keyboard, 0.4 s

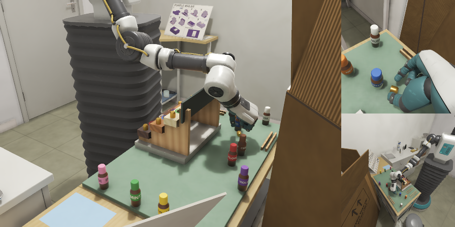R 231 456 858, -5 90 43, 99 10 -9, 13, tips 15 27 125, 16 66 126, 6 44 75, -10 40 66, -22 39 60. Base. Camera 513, 0 43 90, 100 0 0

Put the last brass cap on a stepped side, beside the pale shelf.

> a4 s6 e1 B 0 0 0.4
